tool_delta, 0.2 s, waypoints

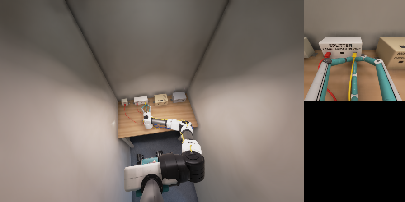R -74 1185 632, -13 37 92, 88 47 -7, 5, tips 0 -10 199, 7 4 198, -8 5 198. Base. Camera 1226, 0 86 51, 100 0 0

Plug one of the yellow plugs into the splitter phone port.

R500500500500500500495t500505498i494497498m505497498 B500500500
